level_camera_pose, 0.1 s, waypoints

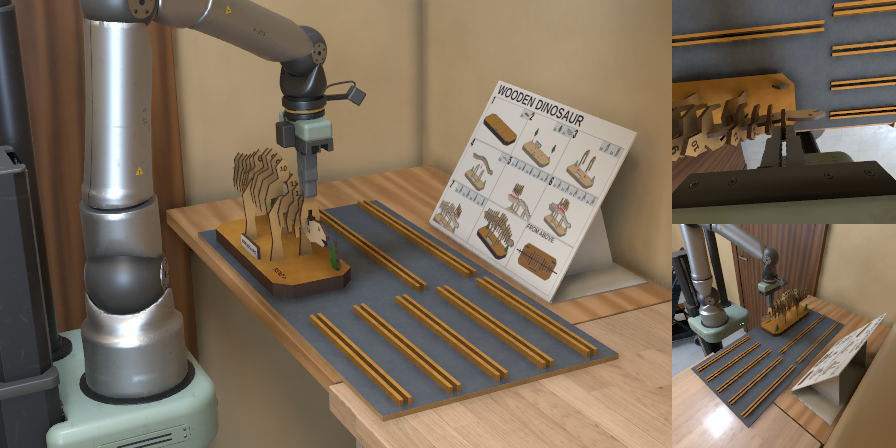R -63 566 1709, 0 100 0, 41 0 -91, 5. Base. Camera 750, -1 34 94, 100 3 0
R484641677500600500541500409005 B500500500

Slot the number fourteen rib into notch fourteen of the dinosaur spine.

R484645677500600500541500409000
